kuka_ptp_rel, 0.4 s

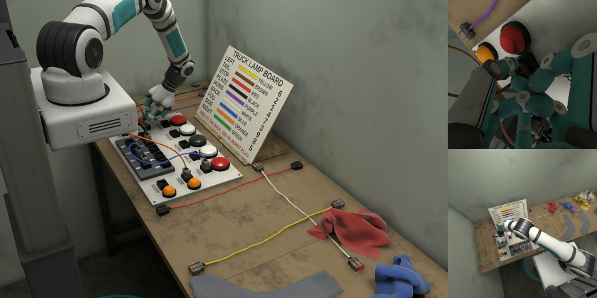R joints -42 75 71 34 59 104, 374 444 49, -55 15 -82, 0 -98 -18, 15, tips 0 -21 152, 25 -8 108, -4 -6 133, -7 17 144, 20 7 93. Torso joints 876. Base. Camera -124 -1027 894, 41 73 -54, 87 -49 1

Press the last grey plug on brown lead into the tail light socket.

PTP_REL {A1 0.00, A2 -0.03, A3 0.07, A4 0.02, A5 -0.05, A6 -0.04}
GRIP(27.6)
SET_thumb({thumb_x 0.0, thumb_y -31.2, thumb_z 7.6})
SET_ring({ring_x -10.6, ring_y 25.2, ring_z 9.4})
